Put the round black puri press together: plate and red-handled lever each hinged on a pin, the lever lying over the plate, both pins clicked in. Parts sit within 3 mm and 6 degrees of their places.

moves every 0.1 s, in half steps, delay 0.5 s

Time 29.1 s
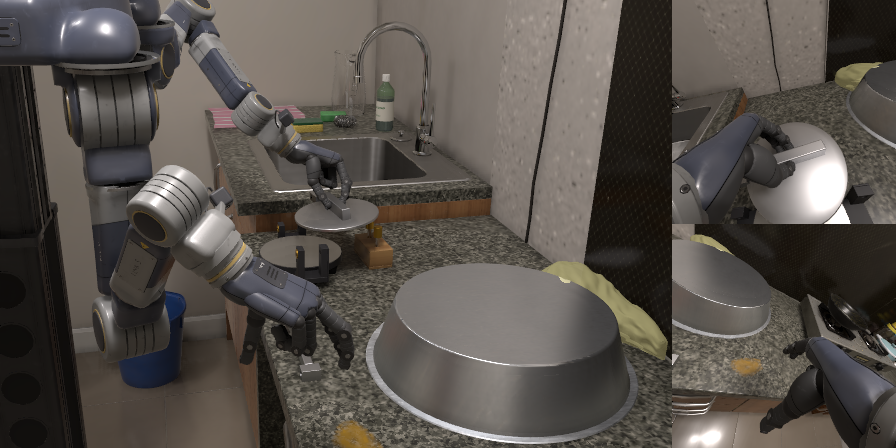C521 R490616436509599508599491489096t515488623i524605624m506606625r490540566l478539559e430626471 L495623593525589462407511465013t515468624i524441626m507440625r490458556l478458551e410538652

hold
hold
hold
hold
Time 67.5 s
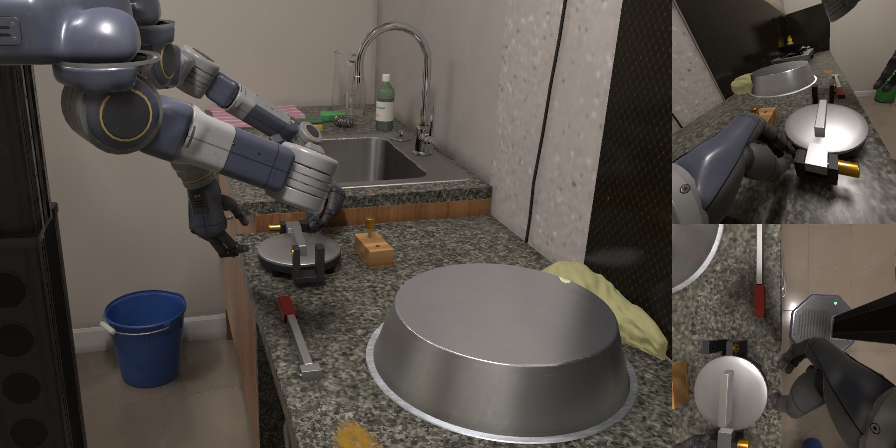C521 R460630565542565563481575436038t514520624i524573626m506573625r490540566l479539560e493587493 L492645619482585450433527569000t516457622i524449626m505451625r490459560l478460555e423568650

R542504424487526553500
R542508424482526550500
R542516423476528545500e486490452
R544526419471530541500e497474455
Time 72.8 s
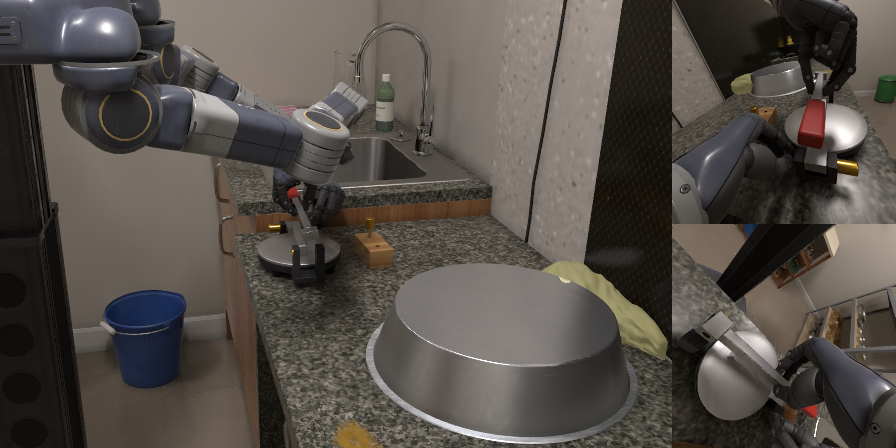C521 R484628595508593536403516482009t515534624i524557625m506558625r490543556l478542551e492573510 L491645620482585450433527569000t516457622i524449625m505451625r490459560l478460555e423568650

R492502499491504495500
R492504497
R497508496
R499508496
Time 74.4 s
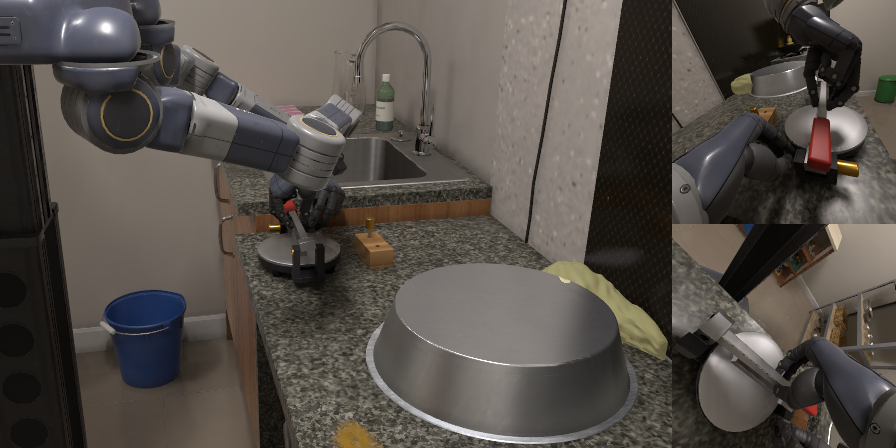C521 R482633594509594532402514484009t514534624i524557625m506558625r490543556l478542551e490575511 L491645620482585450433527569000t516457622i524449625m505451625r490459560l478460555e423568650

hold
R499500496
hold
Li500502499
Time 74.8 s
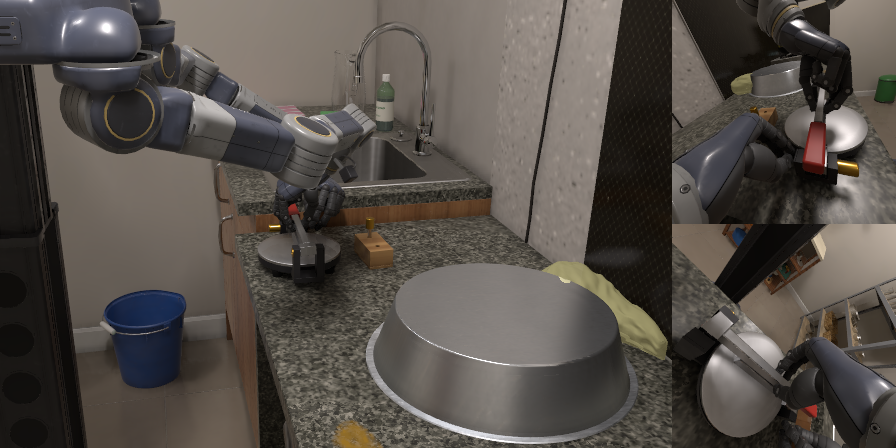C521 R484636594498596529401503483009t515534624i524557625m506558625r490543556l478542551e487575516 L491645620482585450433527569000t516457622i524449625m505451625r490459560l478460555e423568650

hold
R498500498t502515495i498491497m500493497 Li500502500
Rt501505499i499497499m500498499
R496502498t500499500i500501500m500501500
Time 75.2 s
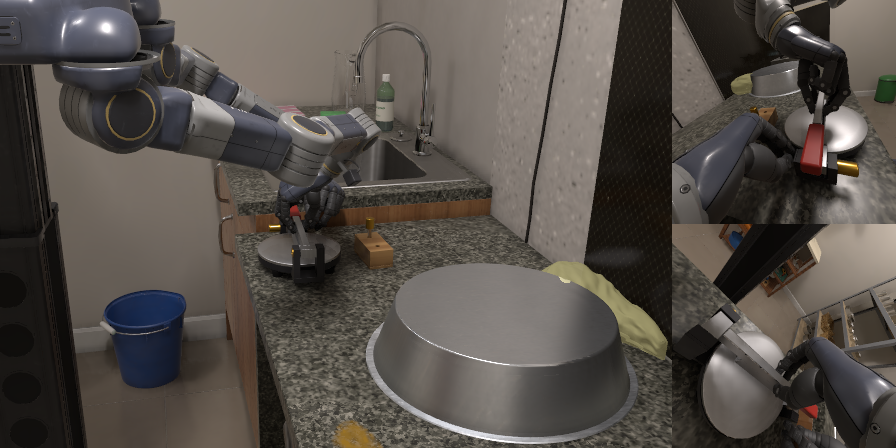C521 R484636594497596529401502483009t515534624i524557625m506558625r490543556l478542551e486575517 L491645620482585450433527569000t516457622i524449625m505451625r490459560l478460555e423568650

Rt500498500i500502500m500502500
R496500498t500498500i500503500m500504500 Li499502499
R498496498t500497500i500504500m500505500
R499492496t500490500i500512500m500512501r500500503l500499501
R499482494t501488500i500514500m500513501r500499504l500498505
R501468492i500511500m500510500r500498507l500499504
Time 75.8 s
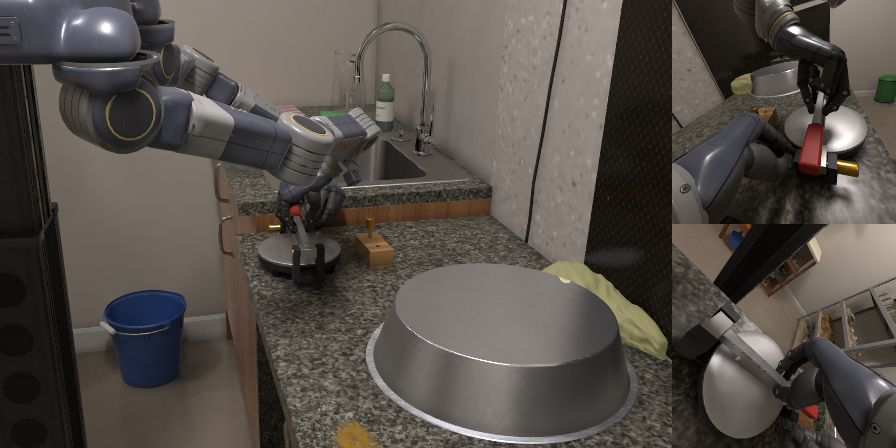C521 R484636594497596529401502484012t514532625i524558626m506559625r490543556l478542551e486576517 L491645620482585450433527569000t516457622i525449626m505451625r490459560l478460555e423568650

R517454492506502501500r500499504
R535450492512508501500r500501503l501500502
R555468497526520503500r500500502e530502449
R568492500540530503500l500500502e531526425
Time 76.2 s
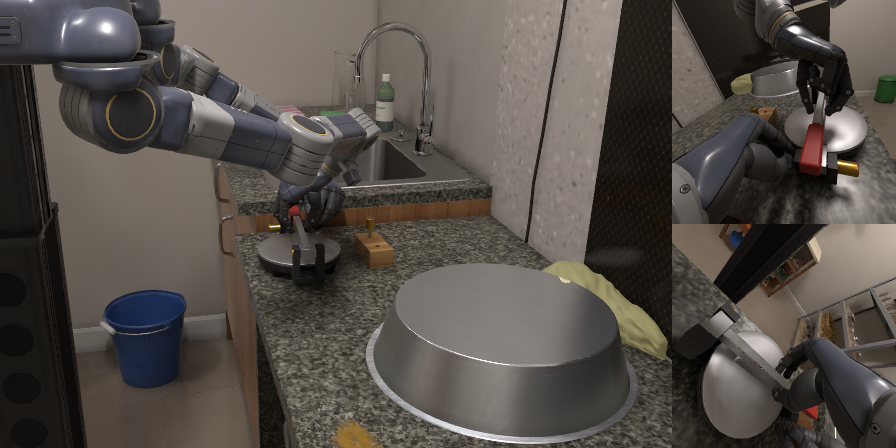C521 R484636594497596529401502483028t514525625i524567626m506568626r490542558l478541552e487575516 L491645620482585450433527569000t516457622i524449626m505451625r490459560l478460555e423568650

R574502501546536502500r500500502l500500502
R572502503544538499500r500500502
R576502505537540496500r500499501
R576500507527538495500r500499501l500499501
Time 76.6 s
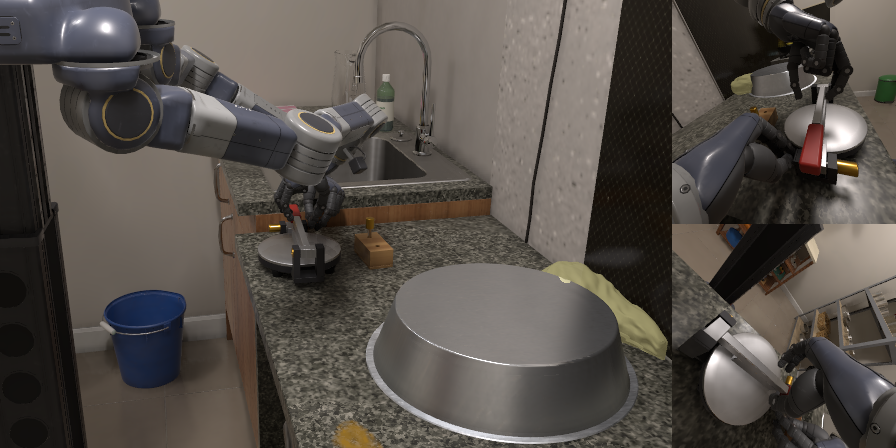C521 R489626594498593536401502488042t515518625i524575626m506575625r490542563l479540556e492574509 L491645620482585450433527569000t516457622i524449626m505451625r490459560l478460555e423568650

R558498507517528496500
R538500503510516497500
R518500500 Li499503499
hold
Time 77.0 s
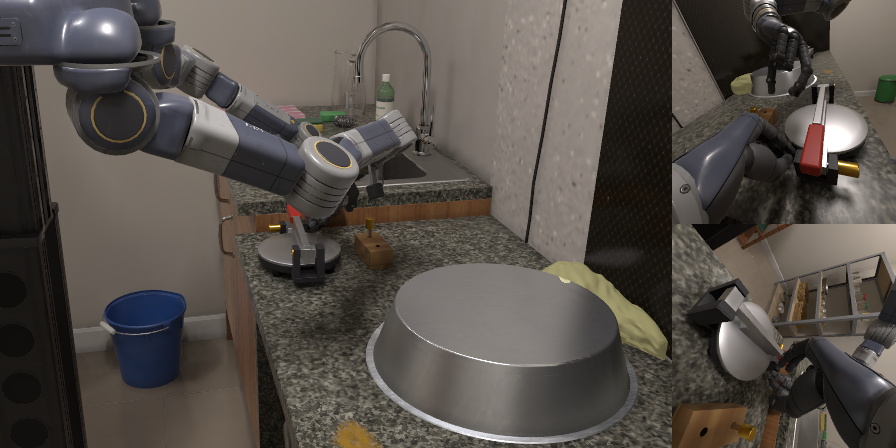C521 R507626596511578562401501516042t515518625i524575626m506576625r490541566l478540559e494584493 L491645619482585450433527569000t516457622i524449626m505451625r490459560l478460555e423568650

hold
hold
hold
R500506500t500505500i500495500m500496500 Li499502499
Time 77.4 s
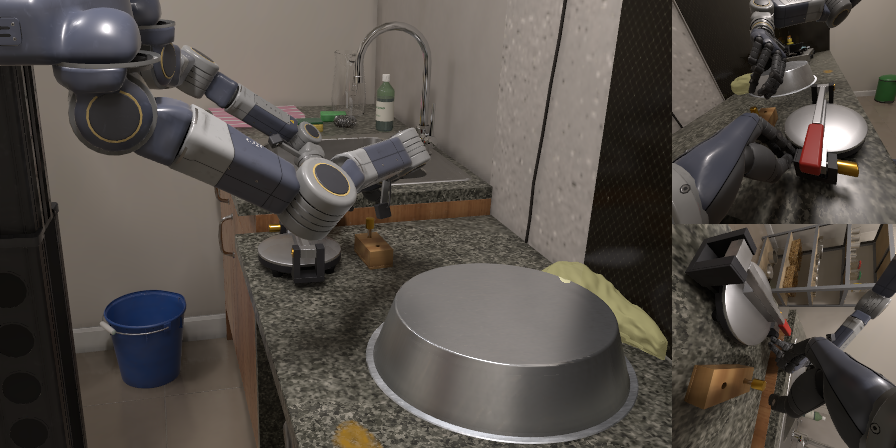C521 R519626598524570568406500534042t515518625i524575626m506576625r490540566l478539559e494587491 L491645620482585450433527569000t516457622i524449626m505451625r490459560l478460555e423568650

R501516504t500506500i500494500m500495500e498494514 Lt499504501i500498500m500496501r500500501l500500501
R501526510t500506500i500494500m500495500 Lt499512501i501492500m500488501r500501503l500500502
R503528512t500505500i500494500m500495500 Lt499517502i501485501m500487501r500502503
R503528510t500505500i500494500m500495500 Li500487500m500487500r500501503l500500502
R501526508t500505500i500494500m500495500 Lt500508501i499491500
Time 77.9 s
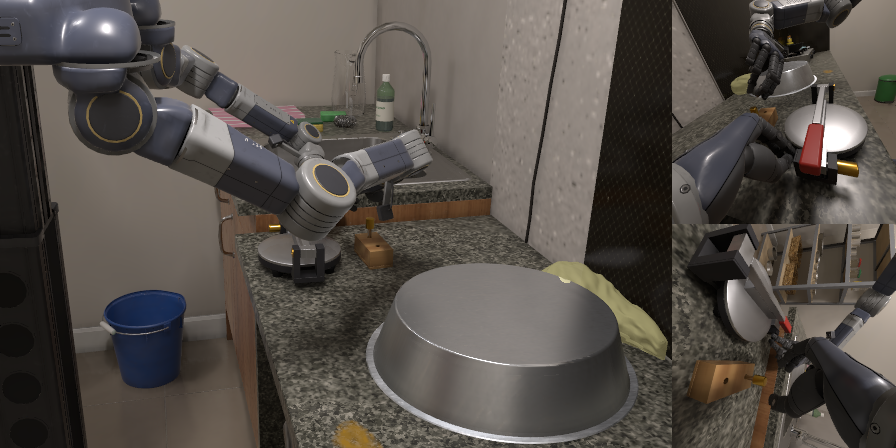C521 R519626598524569568406500533042t515518625i524575626m506575625r490540566l478539559e494587492 L491645620482585450433527569000t516457622i524449626m505451625r490459560l478460555e423568650

R499520506t500506500i500494500m500495500 Lt501506501r500500502l500500502
R500512502500502500500t499505500i500494500m500495500 Lt502505501r500499502l501501502
Rt499506500i500494500m500495500 Lm501499500
R496500498500500500500t500501499i500498499m500495500 Lt503504502
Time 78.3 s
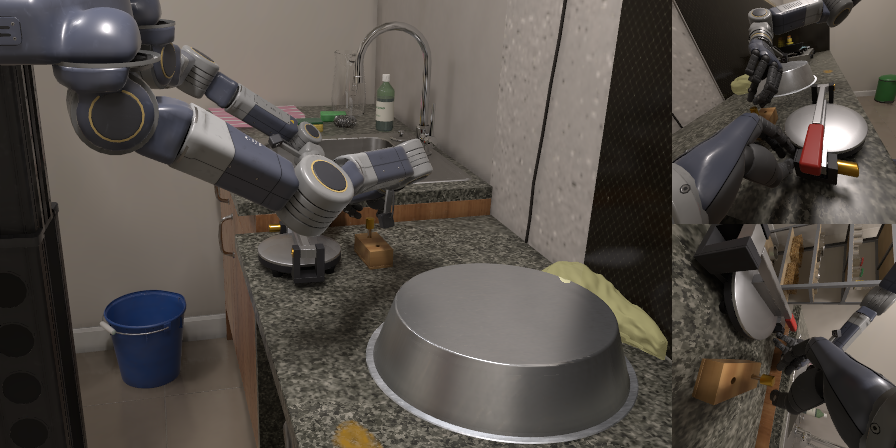C521 R520632600524570568406500533027t515525625i524567626m506568625r490540566l478539559e492586497 L491645620482585450433527569015t514469623i525438626m506439625r490461563l478460557e423568650

Rm500497500 Lt503504502
Rt501511497i499494498m500497498r500500499 Lt504505502
R498498498t502519495i498490498m500495497r500500497l501501497
Rt502524492i498488496m500492496
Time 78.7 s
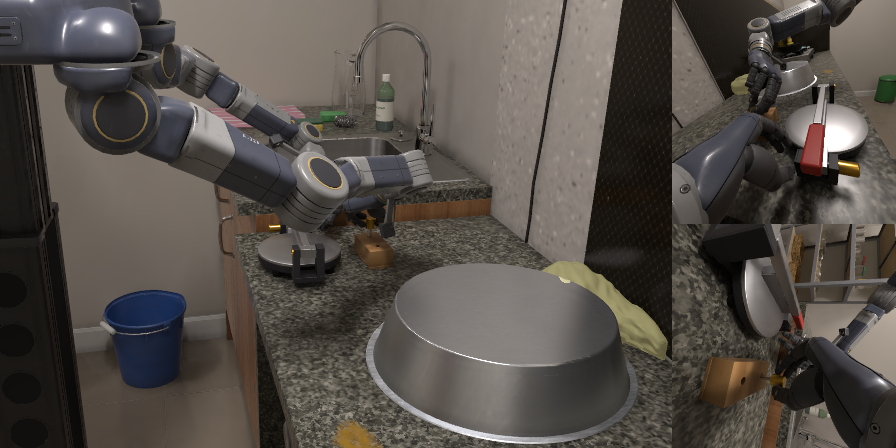C521 R521636602524570567406500534015t515531625i524560626m506562625r490540566l478539559e491587499 L492645620482585450433527569025t513472623i524433626m506433625r490460566l479460559e423568650

Rr500500497 Lt505505501
R498496498t502521492i498487495r500500497l500500498 Lt505506501
R498484498m499491496l500500498
R498466498t503521493r500500497l500501498
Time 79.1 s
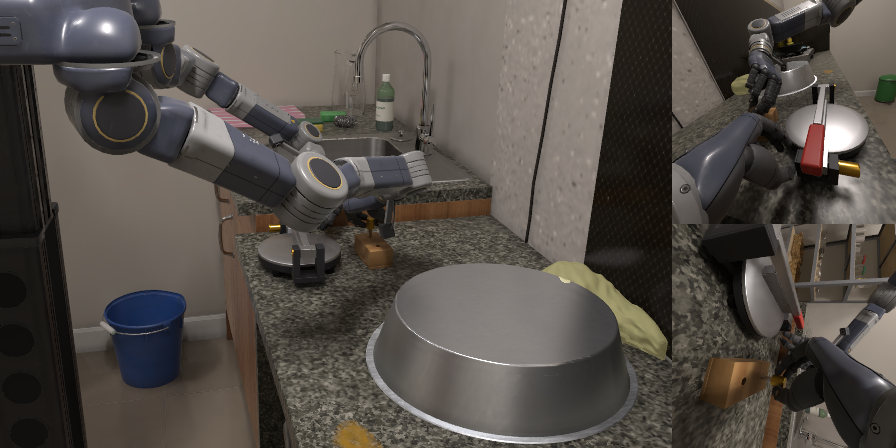C521 R521636602524570568406500534012t515532624i524559626m506560625r490540566l478539559e491587499 L492645620483585450433527569025t513472625i524433626m507432625r490460566l479461559e423568650

R496446498 Lt505506501
R493430493r500500497l500501498
R476426481500498496500e521486460 Lt505506500
R459436469497494490500e523488446
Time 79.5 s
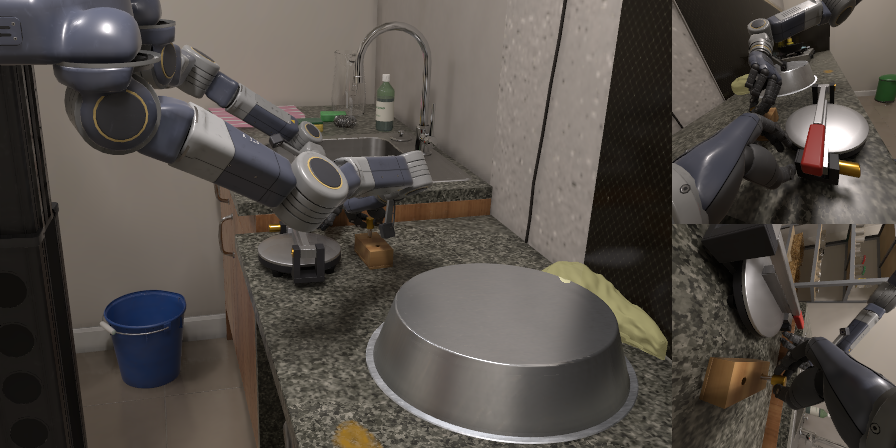C521 R521636602524570567406500534011t514534624i525558626m506560625r491540562l479540556e491586499 L492645620483585450433527569025t514473625i524433626m507432625r490460566l479461559e423568650

R441462456493484477500r499501499l500501498e519492446 Lt506507501
R430488449487474462500e514490453 Lt506507501
R431502451483468456500e512482465
R437504456482468453500r500501499 L494498497
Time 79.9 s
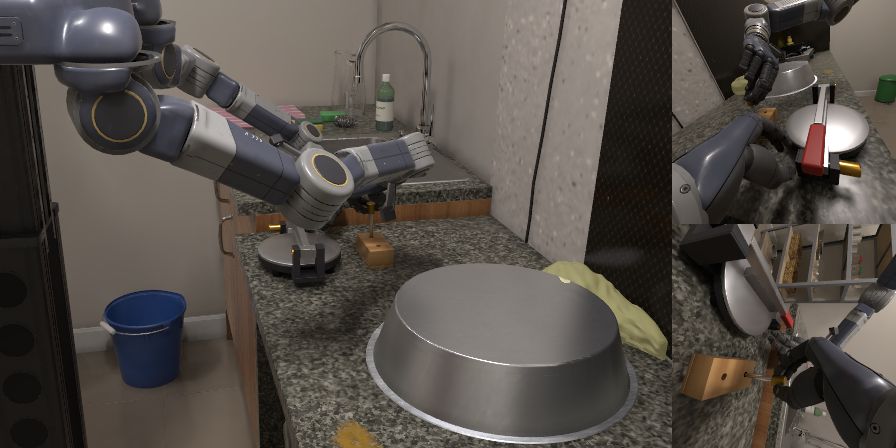C521 R520624601525570567406500534011t514534625i525558626m506560625r491540559l479541553e495584493 L492645620483585450433527569025t514473625i524433626m507432625r490460566l479461559e423568650

R440506460479470455500 L502486498
R444504463479470455500 L510472497t507506501
R448504461477470455500t504521492m500490495r500502499 L520458482498502498500
R450506462475470457500e513450522 L529454459493504493500t502499500
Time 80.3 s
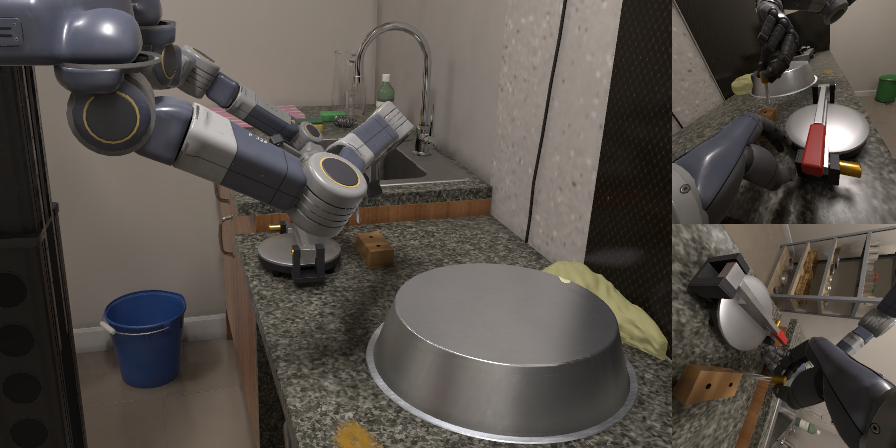C521 R508618592530569566405523520011t514534625i525558626m506560625r490541557l478542551e498581482 L492645620483585450433527569026t514474624i524433626m507432625r490460566l479461559e423568650

R450506464473470458500 L528462421480510483500t501495500
R450506464473470458500 L522476390471518470500t497493500
R450506466473472458500 L515482379471522458500t495495500
R450506466471472460500 L515482379476522451500t496497499
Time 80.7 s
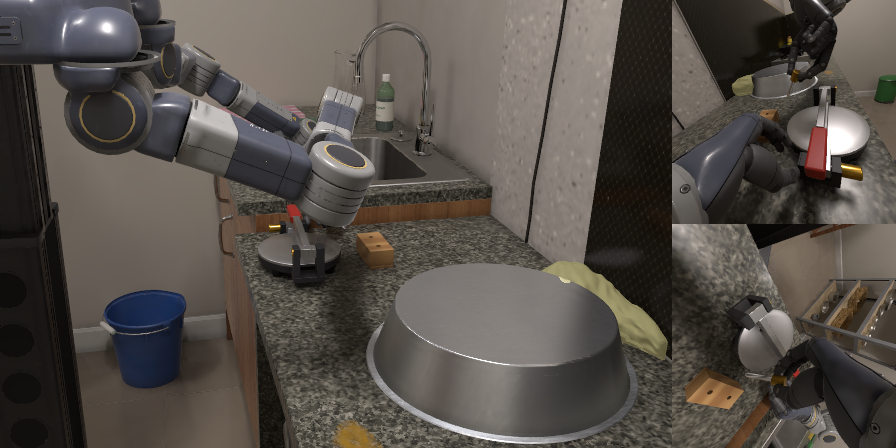C521 R496619584539567564417555492011t514534625i525558626m506560625r490542556l478542551e501574481 L494641620482585450433527569033t519480625i524433626m507432625r490460566l479461559e424566651

R450508466469472460500 L515480377484520448500t498498499
R448510463467474460500 L513482379494518449500
R446512461466474462500 L510500399499512460500
R446516461464474461500e459478588 L509520427501508474500
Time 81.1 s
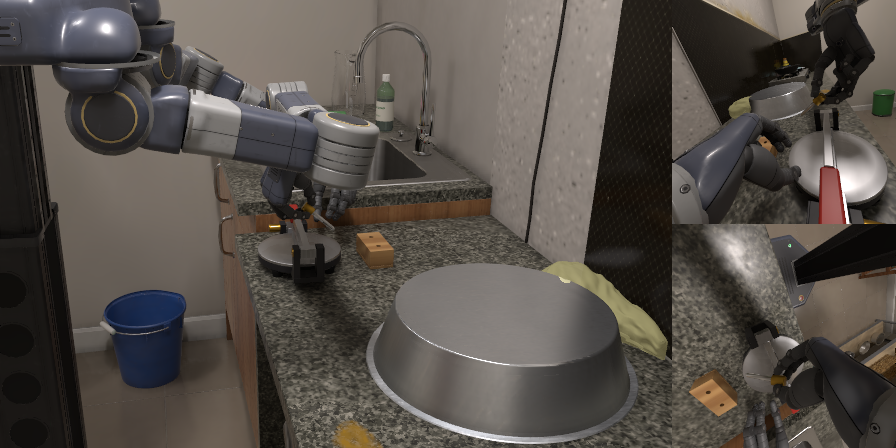C521 R486621576546565560444574463010t515534624i525558626m506560625r490543556l478542551e502564489 L499634601490578438447548570029t518476625i524433626m507432625r490460566l479461559e426574648

R443522459464474463500 L505532460501502488500
R442528461466476466500 L500534486500500496500
R456540466471482474500 L496520498
R475548477478488481500
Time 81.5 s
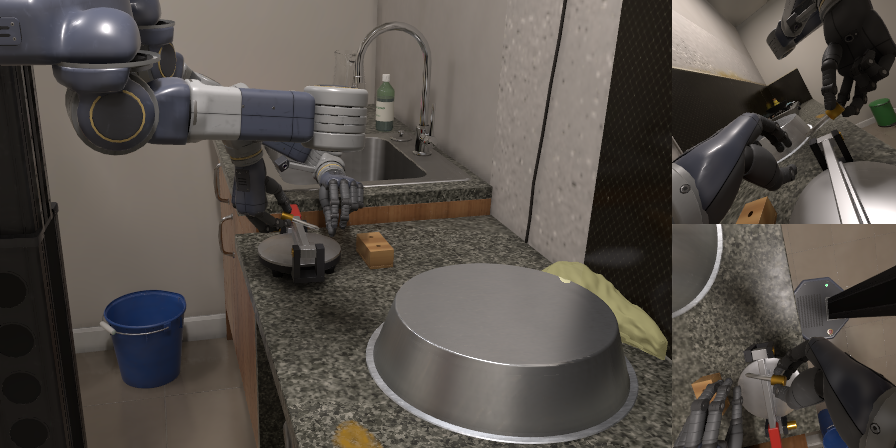C521 R475623569554564555477574437010t515534624i525558626m506560625r490543556l478542551e498557506 L503630575508572431480569570026t515474624i524432626m507432625r490460566l479461559e429584643

R492544487489494491500
R503534494 L500500498
R504518499
hold
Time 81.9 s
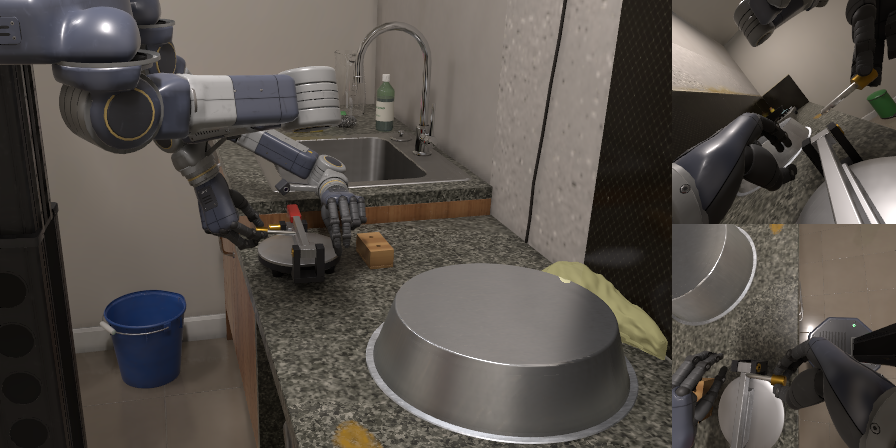C521 R464628560561562550509557418010t515534624i525558626m506560625r490543556l478542551e486559523 L505637567513572431487570570026t515474624i524432626m507432625r490460566l479461559e431589640

hold
hold
hold
R500498498500504498500 L496498498t500497500i500506500m500504500
